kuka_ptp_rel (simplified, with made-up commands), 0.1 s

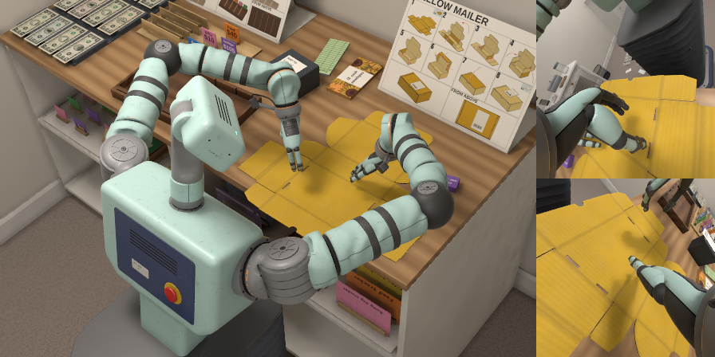R joints 99 51 -87 84 -93 75 119, 560 -122 850, -1 -34 -94, 1 94 -34, 24, tips 47 87 63, 22 118 85, 4 129 85. L joints 104 57 -91 97 -73 74 82, 483 91 887, 13 7 -99, 59 80 13, 54, tips 13 -6 105, 17 -73 106, 4 -72 105. Torso joints 167. Base. Camera -496 -829 2230, 48 50 -72, 66 -75 -8

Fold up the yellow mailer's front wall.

R: GRIP(23.8)
L: PTP_REL {A1 1.34, A2 -0.27, A3 -0.68, A4 2.64, A5 -1.69, A6 0.62, A7 -0.15}
L: GRIP(47.1)
L: SET_index({index_x 0.0, index_y 3.2, index_z -0.1})
L: SET_middle({middle_x 0.0, middle_y 1.3, middle_z 0.0})
